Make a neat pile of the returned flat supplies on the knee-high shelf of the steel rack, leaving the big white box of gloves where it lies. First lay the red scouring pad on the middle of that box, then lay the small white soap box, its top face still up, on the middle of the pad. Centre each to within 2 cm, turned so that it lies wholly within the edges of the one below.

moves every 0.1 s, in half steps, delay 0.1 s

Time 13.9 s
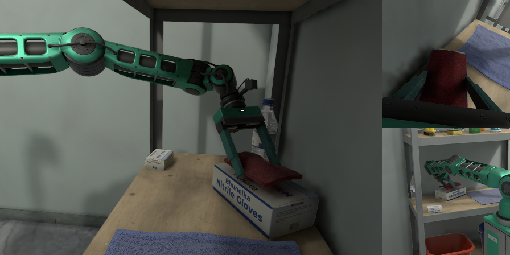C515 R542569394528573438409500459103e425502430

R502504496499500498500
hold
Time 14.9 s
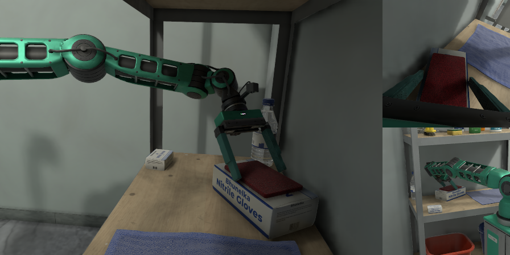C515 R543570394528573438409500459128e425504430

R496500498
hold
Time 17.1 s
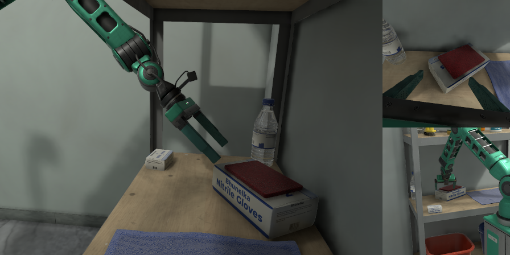C515 R519564416572567482476500403128e400441427

R466502525500462500500
R466504525500464500500
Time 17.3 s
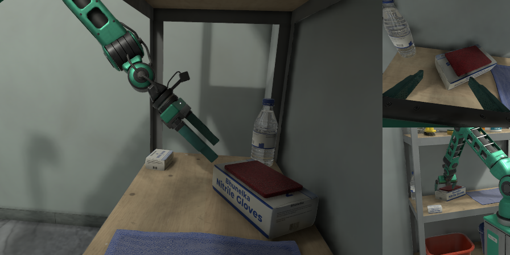C515 R516564419574567493490500400128e398438424

R465504526501462502467
R465504523501462502500
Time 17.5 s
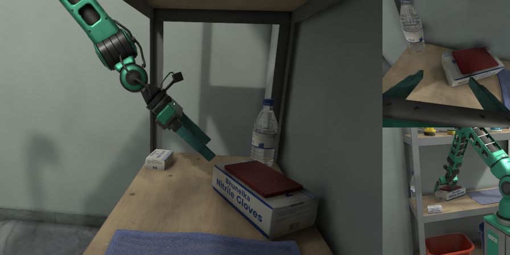C515 R511564423574567506508499400128e397435419

R465504523501462502500
R463506525501462502500
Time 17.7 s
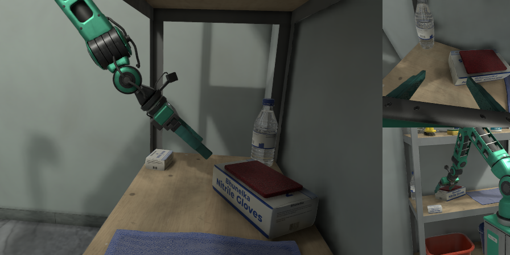C515 R508565426573567513519499402101e397434417

R463504525501462502500
R462506526501462502500
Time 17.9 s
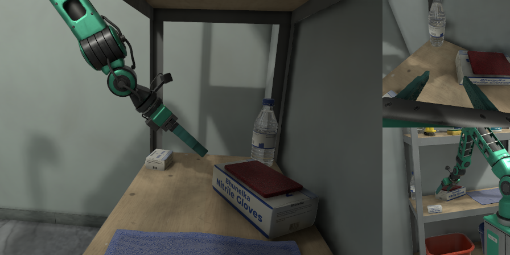C515 R504565428570567523532499405095e397434413

R462506523501462502500
R462506523501462502500
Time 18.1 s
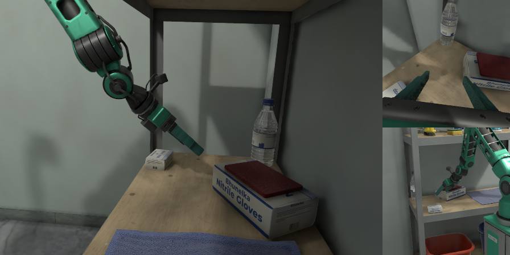C515 R500566431566568533545500411095e398434409

R461506524501462502500
R459508526500460503500
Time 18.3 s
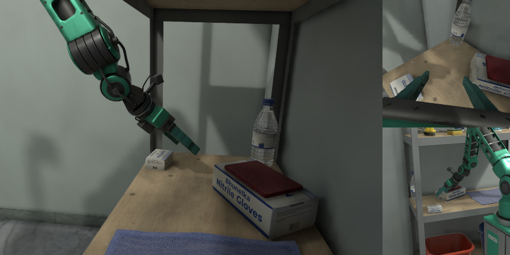C515 R495566434560568542557500418095e399435406

R459508523500460503500
R459508523500462503500e514516486
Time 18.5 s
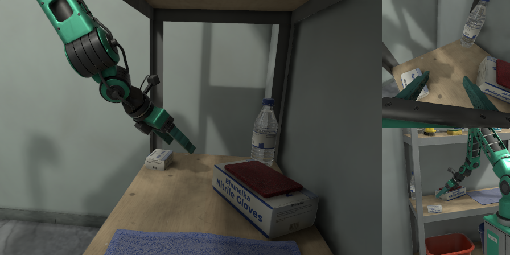C515 R491568437553569550569500427095e400436403

R458508521498462501500
R459508523498464501500
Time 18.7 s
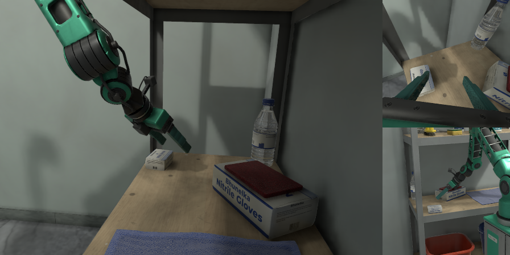C515 R486568440545569557578500438095e402437400

R459508523498464504500
R461508522498466504500
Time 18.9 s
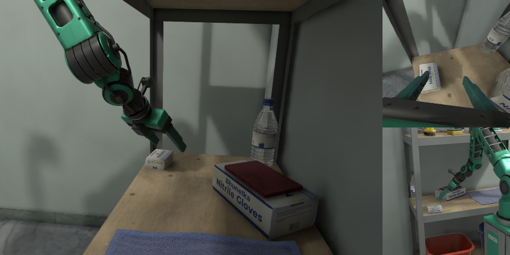C515 R482569443536570561586500449095e403439398

R464506516498468501500
R470506514498474501500
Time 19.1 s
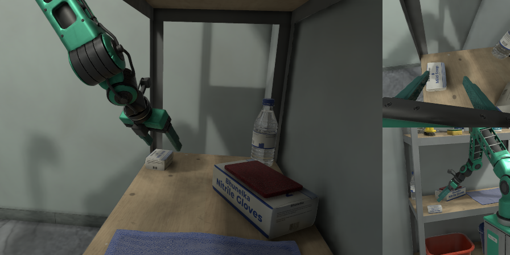C515 R477570445528571565592500461095e404440398

R475504510498480501500
R484502508498486501500
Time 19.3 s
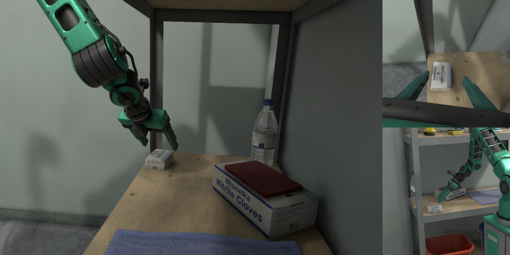C515 R474571447520572567596500471095e406442398

R488500504500490500500
R494500502500494500500
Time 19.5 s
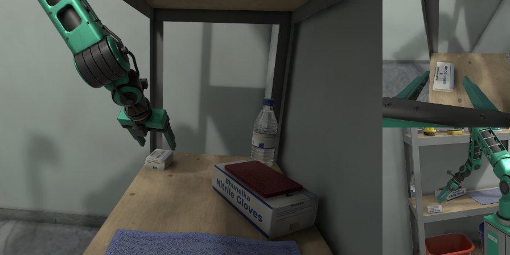C515 R473571447518572567597500474095e406442398

R499500498
hold
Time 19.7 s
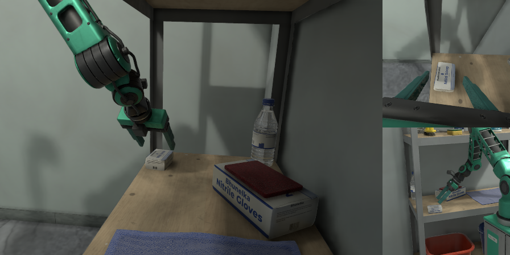C515 R472571448517572567597500476095e406442398

hold
hold
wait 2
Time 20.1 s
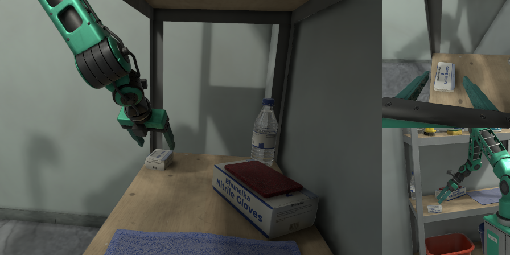C515 R472571448517572567597500476095e406443398

R502498499
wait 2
R501508504500500500497
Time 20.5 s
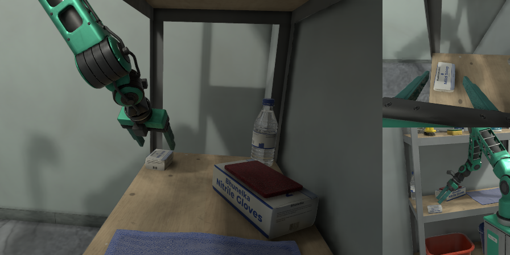C515 R472571448517572567597500476095e406443398

R504520512
R506534521500498500500
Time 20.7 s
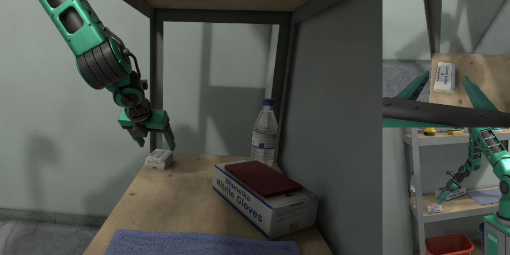C515 R472573449517572567597500476095e407443398

R506542526500498500497
R506544526500498500500
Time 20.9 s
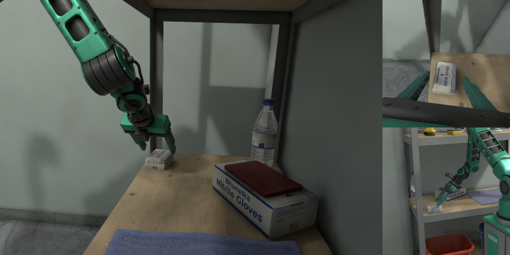C515 R473577451516572567597500477090e409446400

R505542522500498500497
R504534517
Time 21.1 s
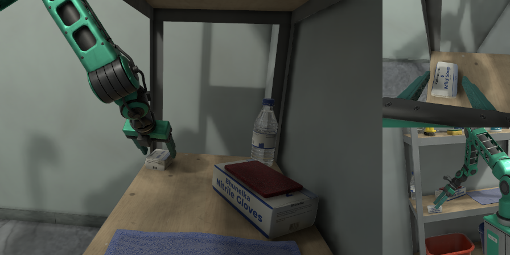C515 R474582454516572567597500477087e411449401

R503526513500500500497
R502518509
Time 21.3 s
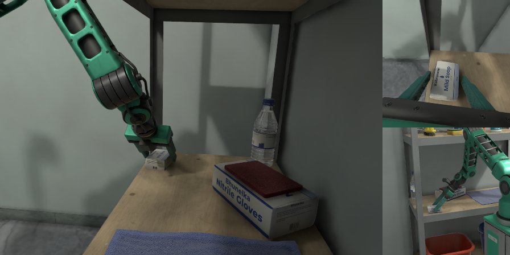C515 R474585456515572568597500478084e413453403

R502508506500500500497
R501504502
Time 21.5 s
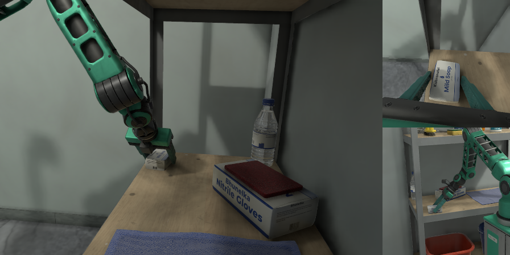C515 R474587457515572567597500478081e414455404

hold
hold
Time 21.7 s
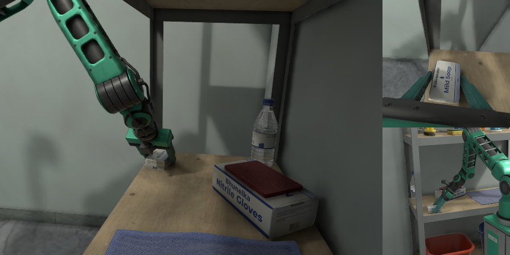C515 R474588457515572567597500478081e414455404

R500498497500502500497
hold
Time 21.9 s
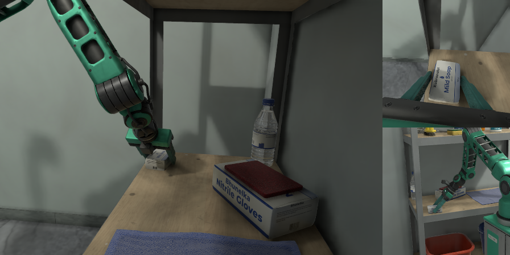C515 R474588457516572567597500477078e414455404

R500498500500500500497
hold
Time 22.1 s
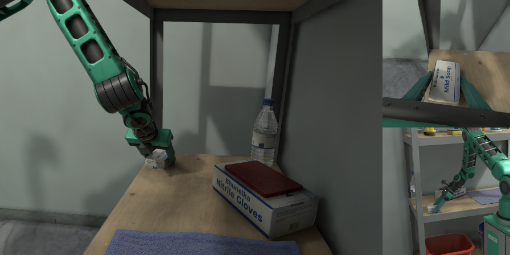C515 R474588457516572567597500477075e414454404

R500498497500500500497
R500498497
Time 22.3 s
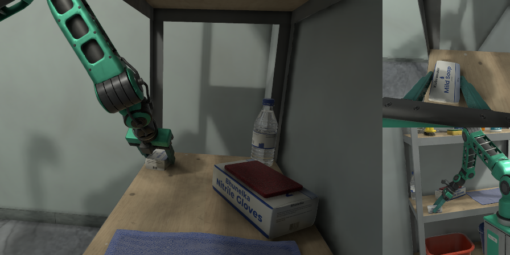C515 R474588457516572567597500477072e414454404

R500498497500500500497
hold
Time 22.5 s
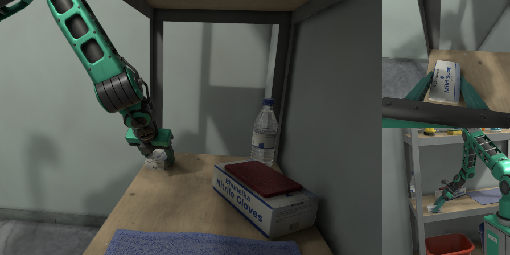C515 R474588457516572567597500477069e414454404

R500498500500500500497
hold
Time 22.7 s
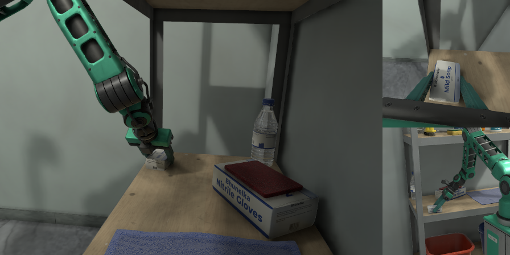C515 R474588457516572567597500477068e414454404

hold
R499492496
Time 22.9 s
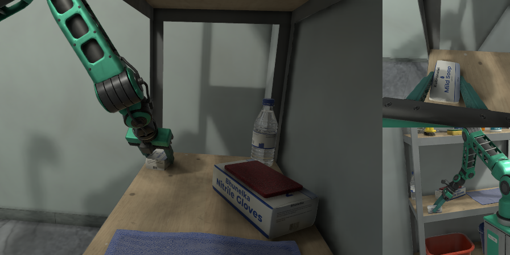C515 R474588457516573567597500477068e414454404

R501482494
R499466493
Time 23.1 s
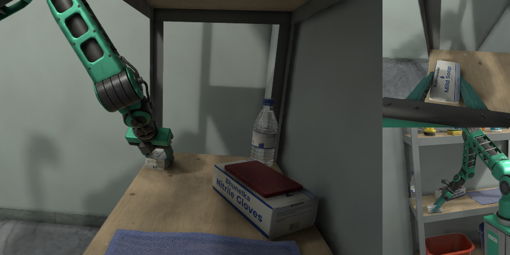C515 R474587457516573567597500477068e414454404

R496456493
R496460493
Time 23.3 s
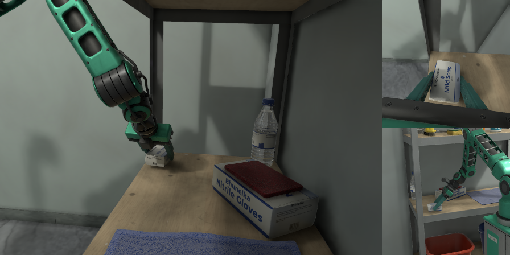C515 R474581456516573567597500477069e411450403

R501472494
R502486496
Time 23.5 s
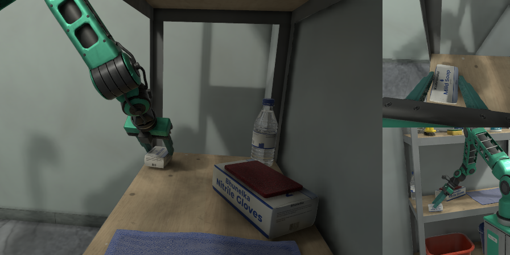C515 R474579456516573567597500477069e410448403

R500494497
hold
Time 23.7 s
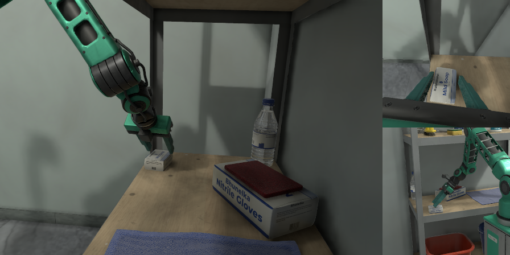C515 R474578456516573567597500477069e409447403

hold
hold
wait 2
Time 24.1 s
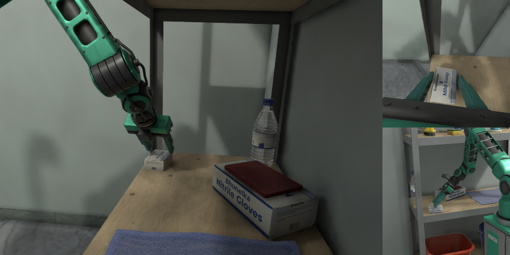C515 R474578456516573567597500477069e409447403

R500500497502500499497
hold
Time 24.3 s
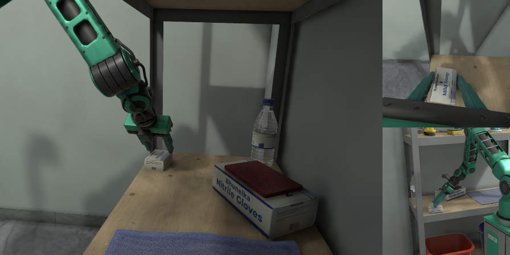C515 R474578456516572567597500477066e410447403

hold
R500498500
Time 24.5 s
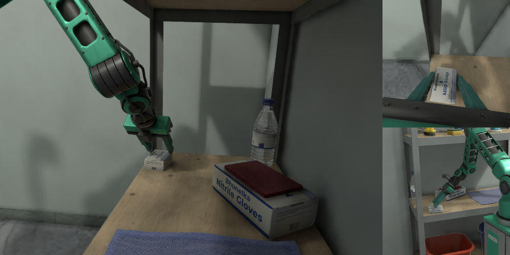C515 R474578456516572567597500477066e410447403

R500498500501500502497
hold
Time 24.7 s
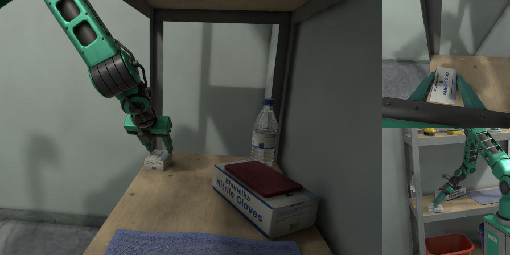C515 R474578456516572568597500477060e410448402

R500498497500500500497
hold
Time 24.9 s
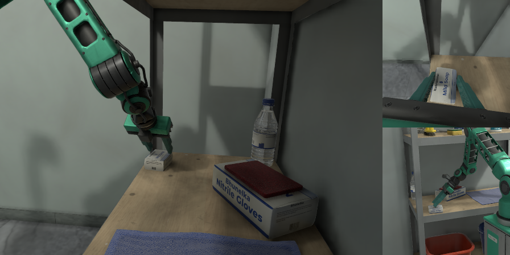C515 R474578456516572568597500477060e410448402

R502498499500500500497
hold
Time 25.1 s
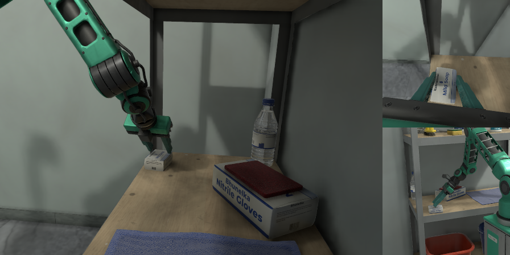C515 R474578456516572568597500477057e410447402

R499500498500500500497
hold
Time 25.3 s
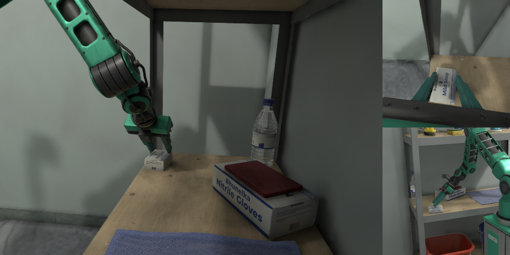C515 R474578456516572568597500477054e410448402

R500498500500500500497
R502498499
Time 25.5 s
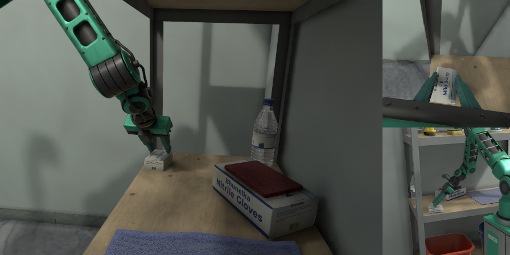C515 R474578456516572567597500477048e410447403

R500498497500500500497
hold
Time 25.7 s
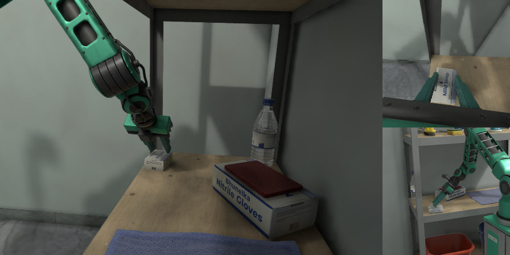C515 R474578456516572567597500477048e410447403

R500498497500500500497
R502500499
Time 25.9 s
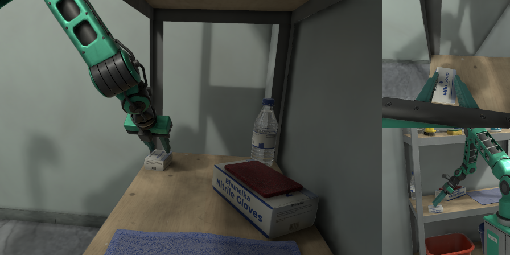C515 R474578456516572567597500477042e410447403

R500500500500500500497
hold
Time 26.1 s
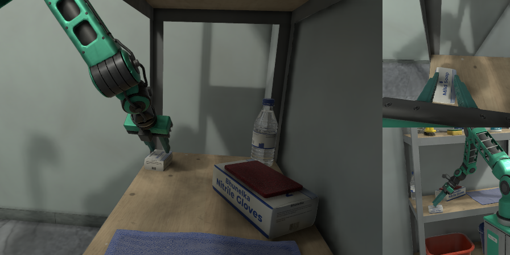C515 R474578456516572567597500477042e410447403

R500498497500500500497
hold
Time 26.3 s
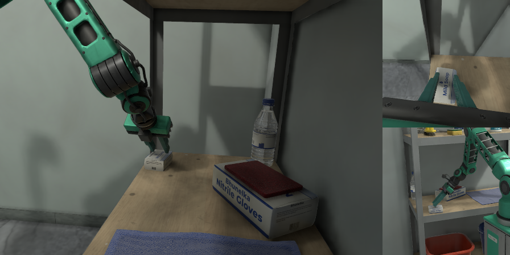C515 R474578456516572567597500477036e410447403

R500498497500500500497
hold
